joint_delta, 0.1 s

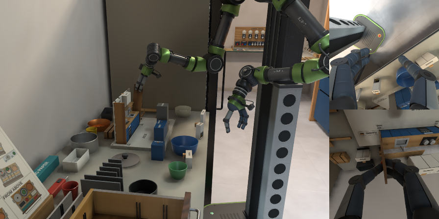R joints -12 10 99 -42 -100 -68, 591 -199 232, 43 0 -90, 20 98 9, 0, tips 0 -8 145, 12 8 146, -12 8 146. L joints -50 -54 132 -41 -74 -91, 173 221 149, 0 0 -100, 87 49 0, 65, tips 0 42 145, 12 -40 146, -12 -41 147. Torso joints 838. Base. Camera 597 1382 640, -9 -94 -32, -100 10 0

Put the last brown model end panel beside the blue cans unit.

R499502491501505506500t500516492i500486494m500485493 L499500500500500501501t500500500i500500500m500500499 B500500500
